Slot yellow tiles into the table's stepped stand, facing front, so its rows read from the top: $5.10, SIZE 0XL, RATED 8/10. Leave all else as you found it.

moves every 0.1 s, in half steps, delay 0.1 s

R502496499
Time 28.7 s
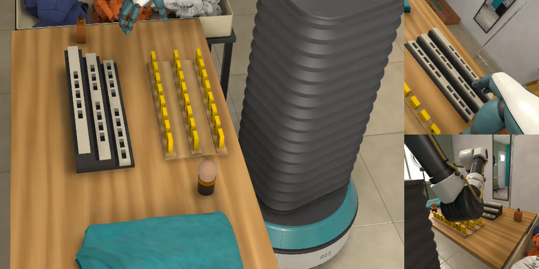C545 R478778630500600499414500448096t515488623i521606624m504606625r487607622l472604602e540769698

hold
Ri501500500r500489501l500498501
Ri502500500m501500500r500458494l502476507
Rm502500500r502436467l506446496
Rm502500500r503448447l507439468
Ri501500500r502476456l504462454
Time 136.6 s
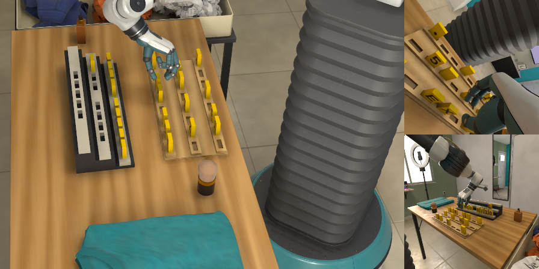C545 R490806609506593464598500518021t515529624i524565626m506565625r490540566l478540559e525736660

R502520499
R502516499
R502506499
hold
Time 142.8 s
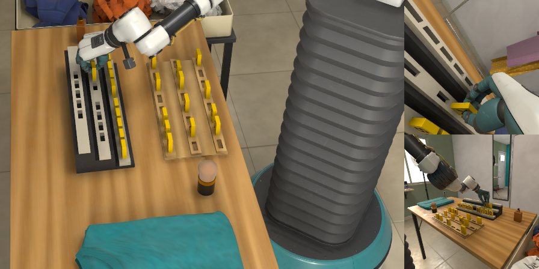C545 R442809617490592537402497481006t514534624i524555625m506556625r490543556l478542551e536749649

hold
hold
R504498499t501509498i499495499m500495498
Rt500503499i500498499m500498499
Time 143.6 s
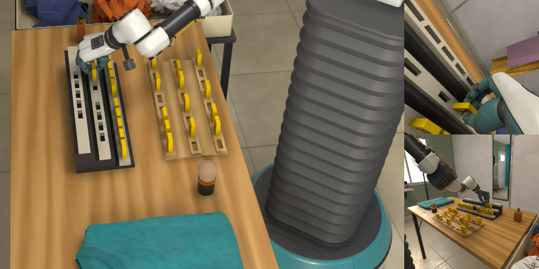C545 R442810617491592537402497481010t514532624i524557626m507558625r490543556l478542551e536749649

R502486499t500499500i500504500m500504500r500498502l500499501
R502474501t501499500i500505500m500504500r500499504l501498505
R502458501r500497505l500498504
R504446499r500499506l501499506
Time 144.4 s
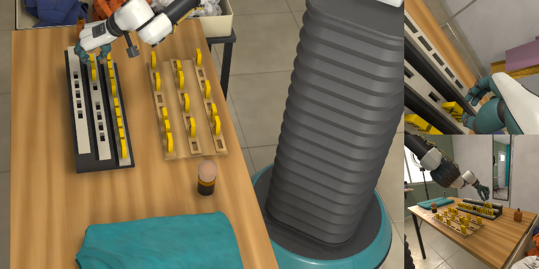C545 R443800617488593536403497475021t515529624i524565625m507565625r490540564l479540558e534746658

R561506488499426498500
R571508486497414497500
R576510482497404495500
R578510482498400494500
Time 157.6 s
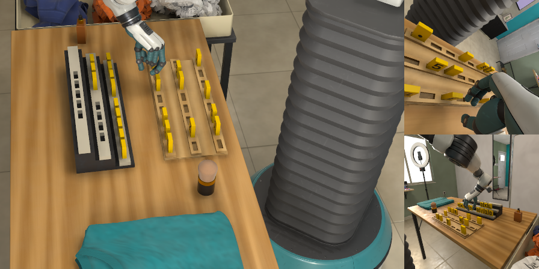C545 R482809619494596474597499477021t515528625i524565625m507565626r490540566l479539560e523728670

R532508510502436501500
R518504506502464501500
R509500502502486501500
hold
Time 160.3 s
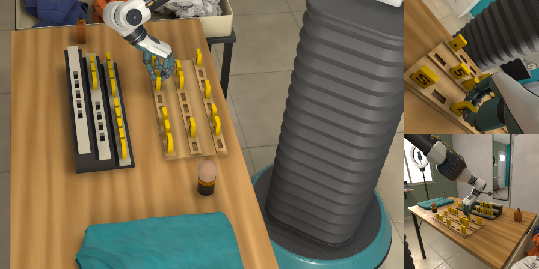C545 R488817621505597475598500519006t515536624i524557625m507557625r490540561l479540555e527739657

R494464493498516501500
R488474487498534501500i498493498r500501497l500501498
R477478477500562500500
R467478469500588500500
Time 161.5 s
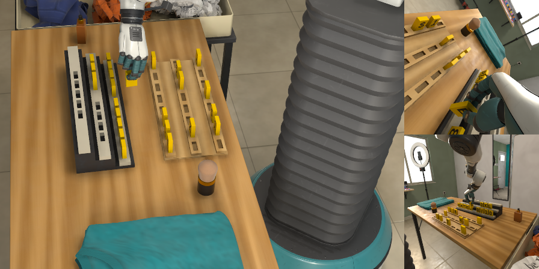C545 R469803605476597493528500404006t515536624i524557626m507556626r490542556l478542551e522718680

R477484475498556501500
R477486475499558502500
R474484472499562502500
R474484472499564502500
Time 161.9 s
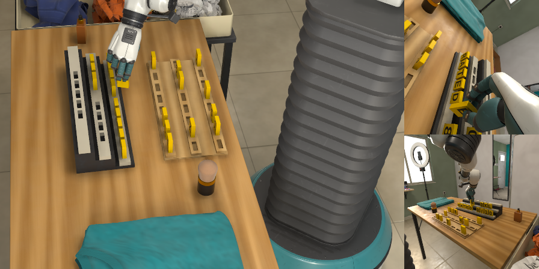C545 R464801601475597503487500401006t515536624i524557626m507556626r489542556l478542551e526725680

R469482469501572502500
R465482468501582502500
R460484465501588502500
R458494463500588500500
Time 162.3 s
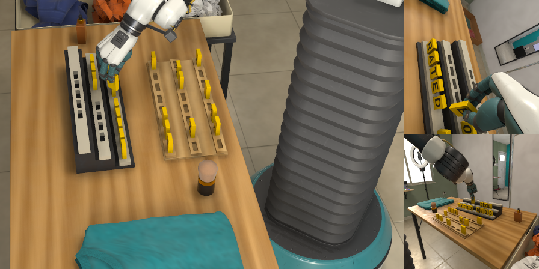C545 R457797595480597515437499422006t515536624i524557626m507556626r489542556l478542551e533740670

R462508466502582499500
R468526471502574501500
R477534477502556501500
R488528487502534501500
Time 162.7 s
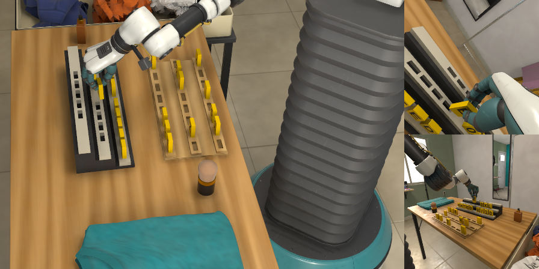C545 R449801589491597523406499467006t515536624i524557626m507556626r489542556l478542551e537751642

R497514495501516502500
R502504499
hold
hold
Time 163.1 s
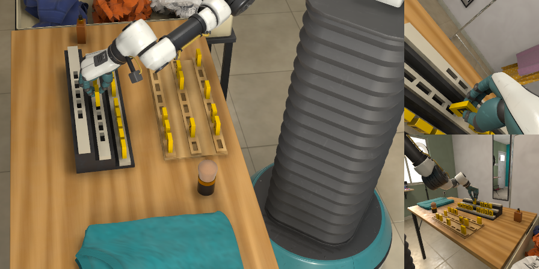C545 R448804588493597524403499478006t515536624i524557626m507556626r489542556l478542551e538751632

hold
hold
R504500501501498502500
R504504501501494502500
R504508501501494504500
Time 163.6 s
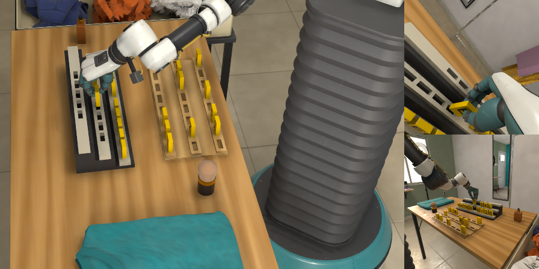C545 R448804588492597524403498477006t515536624i524557626m507556626r489542556l478542551e538751632

R502506501
R504506501
R502506501
R502506501
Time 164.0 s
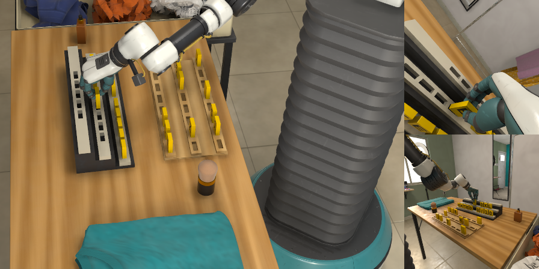C545 R448807588490596525403497474006t515536624i524557626m507556626r489542556l478542551e539751632

R502506499t500514496m499493497r500501499
R502508499
R502508499
R502504501
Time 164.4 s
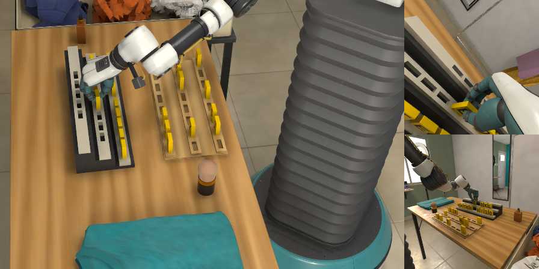C545 R448809588490596525403497474006t514535625i524557626m506556626r490543556l478542551e539752632

hold
R502498501
hold
hold
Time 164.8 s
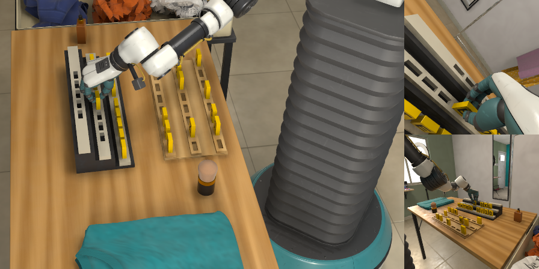C545 R448810588490596525403497474006t514536625i524557626m506557626r490543556l478542551e540752631

Rt501509497i499495498m500495498
R502498499t500502500i500499500m500499500
Rt500498500i500502500m500502500
Rt500497500i500504500m500504500
R504496501t500494499i500506499m500507499r500500501l500500501
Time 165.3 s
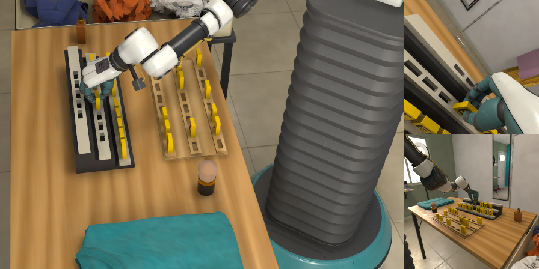C545 R448810588490596525403497474009t514534625i524558626m506557627r490543556l478542551e540752631

R502492501r500498504
R502486501t501498500i500503500m500503500r500499504l501498505
R502476499500498500500t501499500i500502500m500502500r500498506l500499503
R506454498500496500500r500499505
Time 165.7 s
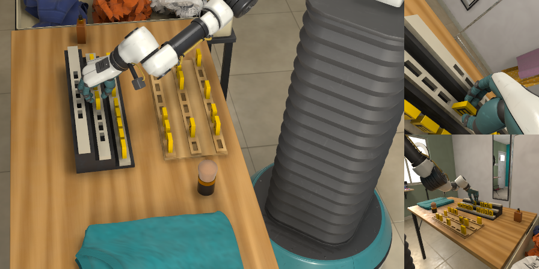C545 R448809588490596525403497474019t514529624i524563625m506564626r490542558l478541552e540752631

R512432499500488500500i500501500r500500504l501498503
R528430497502466499500r500500502l501498503
R548442494504442501500r500500502l501499504
R568472491505418503500l500500502
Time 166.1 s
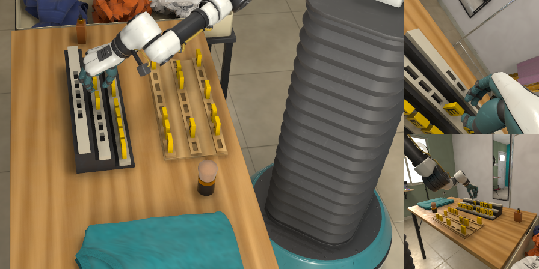C545 R450798587487596524407497463021t515529624i524565625m506565626r490541564l479539557e539751640

R581500487505400503500
R588518488505392503500r500500501
R583520487505392505500
R576520489503400505500
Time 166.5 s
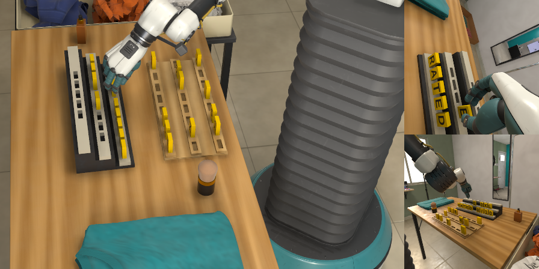C545 R465797585472595514450498414021t515529624i524565625m506565626r490540566l478539559e540749662

R569520488501410504500
R563518490499414502500
R560518491499416502500
R560518491499416504500
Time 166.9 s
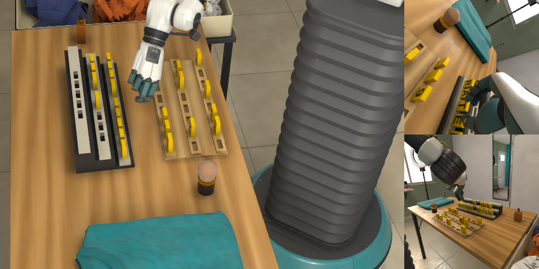C545 R480801582465594494515499401021t515529624i524565625m506565626r490540566l478539559e536742672

R562518490497414505500
R563518490497410503500
R565520487497406503500
R571522486497396503500
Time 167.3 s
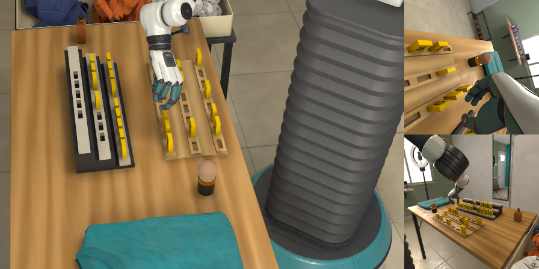C545 R491805580471592475564500423021t515529624i524565625m506565626r490540566l478539559e533740670

R575522485494394502500
R568520484494402500500
R554516486496420501500
R536510489500448500500
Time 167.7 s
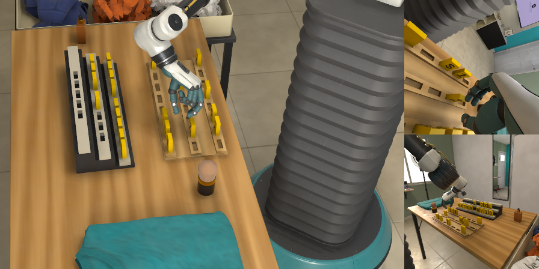C545 R508810577497590457600500493021t515529624i524565625m506565626r490540566l478539559e537749653

R519504495502474499500
R508500498500490500500
hold
hold
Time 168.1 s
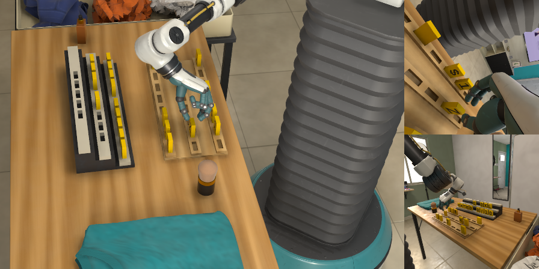C545 R513812576508590457598500518021t515529624i524565625m506565626r490540566l478539559e539752645

R500508500502500499500
R500518500t500505500i500495500m500494500
R500526500
R502526499500500500500i500495500m500494500
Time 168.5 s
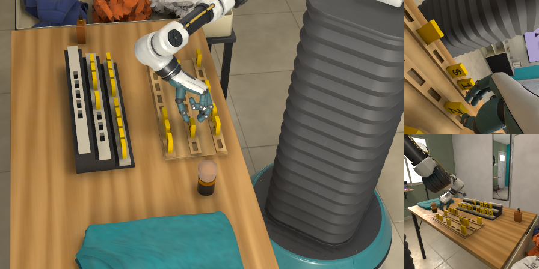C545 R513814576508590457598500518019t515530624i524564625m506564626r490540566l478539559e540752643

R502520499t500504500i500495500m500494499
R502512499t500504500i500495500m500494500
Rt500499500i500495500m500497500
Rt500503499i500499499m500499499
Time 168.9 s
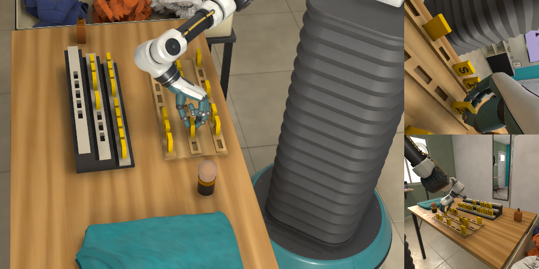C545 R513819576508590457598500518008t515534625i524558626m507557626r490540566l478539559e541753640

Rt501509497i499498499m499497498r500500498l501501499
Rt502515495i499497498m499495497r500500497l501501497
R502496499i499495498
R502488499i499493498m500494497r500500497l501500497
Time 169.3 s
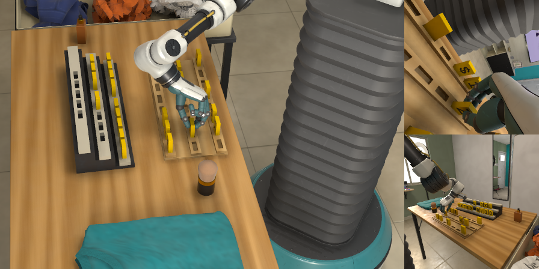C545 R513819576508590457598500518007t515535624i524557625m506556625r490541564l479539558e541753640

R502474501r500500497
R496448501500506500500l500500498
R488426503500518500500r500500497l500500498
R472422503500546500500
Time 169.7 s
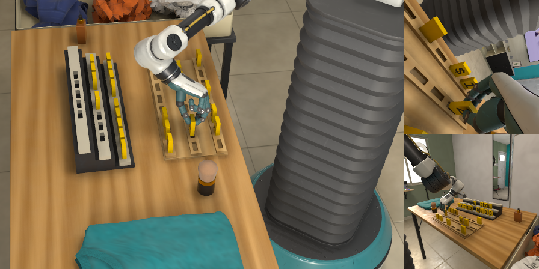C545 R513814576508590457599500517006t515535624i524557626m507556625r490540561l479539555e540752643

R455432503500576500500r500501497l500501498
R443452502498596501500
R436472500498606501500
R437484498498602501500r500501498l500501499
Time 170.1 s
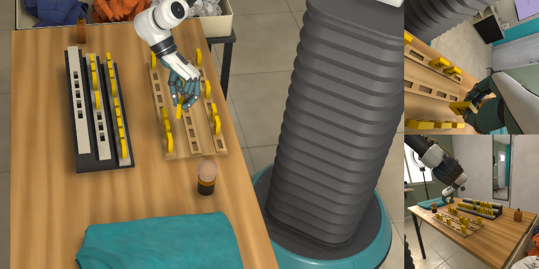C545 R503801576486590459595501469006t515535624i524557626m507556625r490541558l479540553e532742663

R441488497498594501500
R443490496498590501500
R441492495499588502500
R441490495499588502500r500501499l500501499
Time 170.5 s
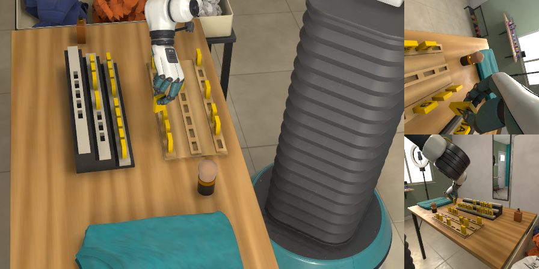C545 R491798577466591475561500420006t515535624i524557626m507556625r490542557l478541552e534739672

R439490495499588502500
R435492496501594504500
R433492495501598504500
R428490494502602501500
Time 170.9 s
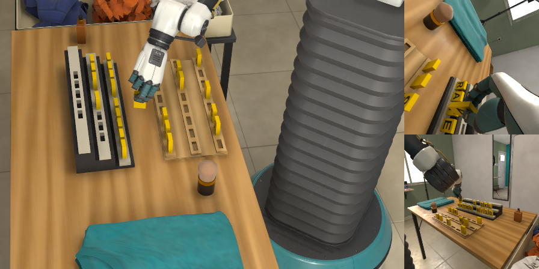C545 R476797577457590503493500400006t515535624i524557626m507556625r490543556l478542551e543750664

R422490495502608501500
R425496497502604501500
R433506497502594501500
R446520498502576501500
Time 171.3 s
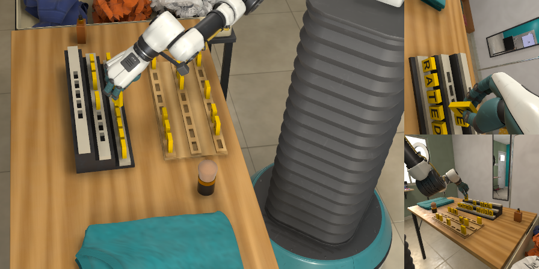C545 R463795577469591529434501425006t515535624i524557626m507556625r490543556l478542551e545756638

R458532498502560501500
R469536502502546501500
R484526500502528501500
R494516502501514502500
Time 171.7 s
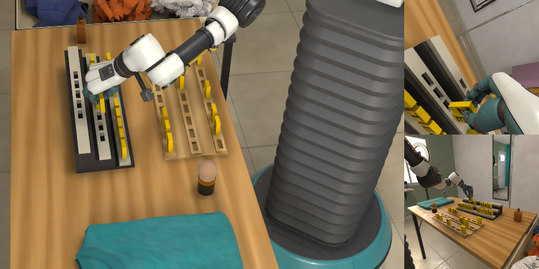C545 R451802577489590542405502470006t515535624i524557626m507556625r490543556l478542551e541749616

R502504499501506502500
R502498501
hold
hold
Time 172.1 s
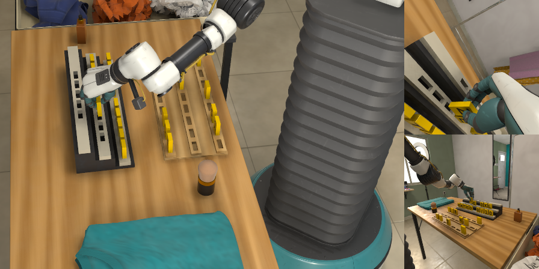C545 R450804577491590543403501477006t515535624i524557626m507556625r490543556l478542551e540747612

hold
hold
R502494501
hold
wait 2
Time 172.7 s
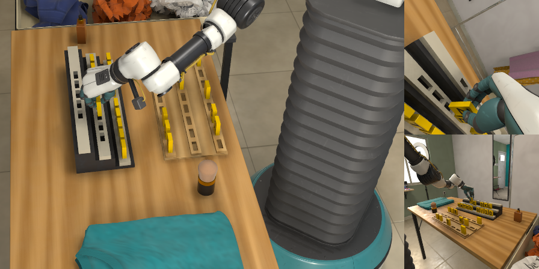C545 R450804577491590543403501477006t515535624i524557626m507556625r490543556l478542551e540747612

R505498503
R505502503497498503500
R505506503495496505500
R505506503495496505500t501511497i498493497
R502504501
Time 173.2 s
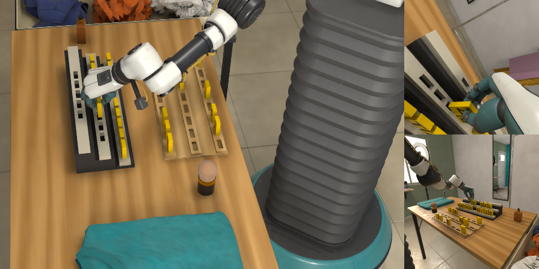C545 R450806578488591541403499475006t515535624i524557626m507556625r490543556l478542551e541748614

R502504501
R502504499
R504506499
R502506501
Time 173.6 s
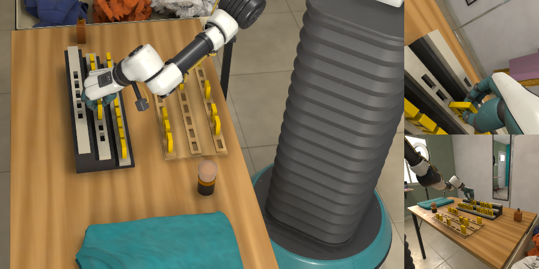C545 R450807578487591540403498475006t515535624i523556625m507556625r490543556l478542551e541748615

R502506501
R504510501
hold
R502500501
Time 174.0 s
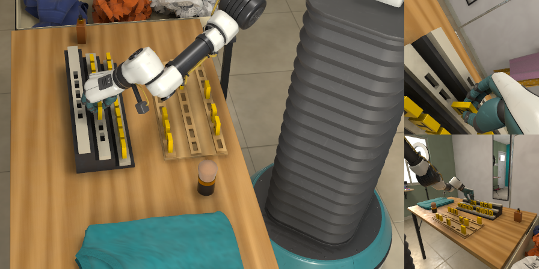C545 R450809578487591540403498475006t515535624i523556625m507556625r490543556l478542551e541748614

hold
hold
hold
R502496501t501506498i500497499m500497499
R502498501t499500500i500499500m500499500
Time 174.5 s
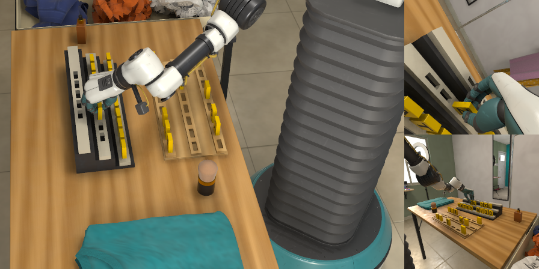C545 R450810578487591540403498475006t515535624i523556625m507556625r490543556l478542551e541748614

Rt500498500i500502500m500502500
Rt500496500i500504500m500504500
Ri500504500m500504500
R502492499i500503500m500504500r500500501
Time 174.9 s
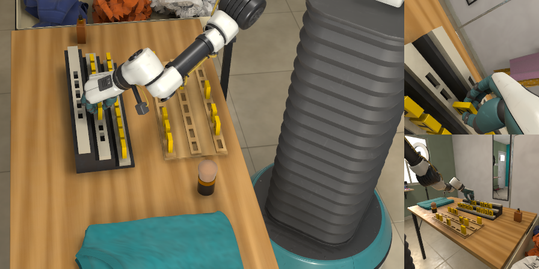C545 R450810578487591540403498475010t515532624i523558625m507557625r490543556l478542551e541748614

R502484499i500502500m500503500r500497503l500499501
R504474501t500499500i500504500m500504500r500498506l501498505
R508456500500494500500r500499504l501497505
R512440499500484500500r500500503l501498506
